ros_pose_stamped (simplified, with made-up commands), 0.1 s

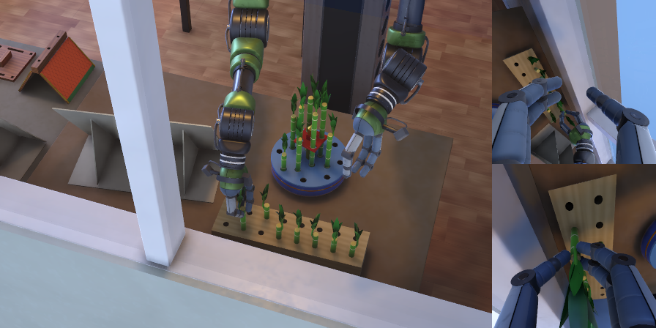R 713 1 153, 0 18 -98, -100 1 0, 6, tips 0 -13 145, 12 12 146, -12 9 147. L 684 257 388, 54 -7 -84, 78 -33 53, 34, tips 0 26 145, 12 -24 146, -12 -25 147. Base. Camera 1700 464 1602, -59 -27 -76, -39 92 -2
right_pose: {position: {x: 0.7129, y: 0.0006, z: 0.1528}, orientation: {x: -0.701, y: 0.707, z: 0.063, w: 0.064}}
right_gripper: {position: 0.0057}
right_thumb: {thumb_x: 0.0000, thumb_y: -0.0126, thumb_z: 0.1452}
right_index: {index_x: 0.0115, index_y: 0.0118, index_z: 0.1464}
right_middle: {middle_x: -0.0115, middle_y: 0.0086, middle_z: 0.1468}
left_pose: {position: {x: 0.6835, y: 0.2569, z: 0.3877}, orientation: {x: 0.788, y: 0.546, z: 0.209, w: 0.190}}
left_gripper: {position: 0.0337}
left_thumb: {thumb_x: 0.0000, thumb_y: 0.0260, thumb_z: 0.1455}
left_index: {index_x: 0.0115, index_y: -0.0245, index_z: 0.1462}
left_middle: {middle_x: -0.0115, middle_y: -0.0251, middle_z: 0.1465}
base: {forward: 0.0000, left: 0.0000, turn_left: 0.000}

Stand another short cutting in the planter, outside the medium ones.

right_pose: {position: {x: 0.7131, y: 0.0009, z: 0.1844}, orientation: {x: -0.701, y: 0.707, z: 0.064, w: 0.063}}
right_gripper: {position: 0.0028}
right_thumb: {thumb_x: 0.0000, thumb_y: -0.0117, thumb_z: 0.1450}
right_index: {index_x: 0.0115, index_y: 0.0110, index_z: 0.1464}
right_middle: {middle_x: -0.0115, middle_y: 0.0070, middle_z: 0.1465}
left_pose: {position: {x: 0.6834, y: 0.2568, z: 0.3878}, orientation: {x: 0.788, y: 0.546, z: 0.209, w: 0.190}}
left_gripper: {position: 0.0335}
left_thumb: {thumb_x: 0.0000, thumb_y: 0.0261, thumb_z: 0.1454}
left_index: {index_x: 0.0115, index_y: -0.0246, index_z: 0.1461}
left_middle: {middle_x: -0.0115, middle_y: -0.0252, middle_z: 0.1465}
base: {forward: 0.0001, left: 0.0000, turn_left: 0.000}
